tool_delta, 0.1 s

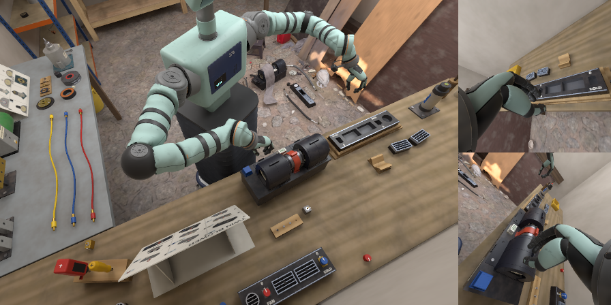R 63 746 474, 0 100 -2, 96 0 28, 16, tips 13 25 104, 20 54 106, 6 54 105. L 483 751 786, 0 100 0, -86 0 51, 16, tips 12 -25 105, 18 -53 105, 3 -53 105. Base. Camera 992, -7 84 54, 100 8 0

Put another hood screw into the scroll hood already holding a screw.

R451511495500500513500t500500500i500500500m500499500 L500500500500500500501t500500500i500500500m500500500 B500500500
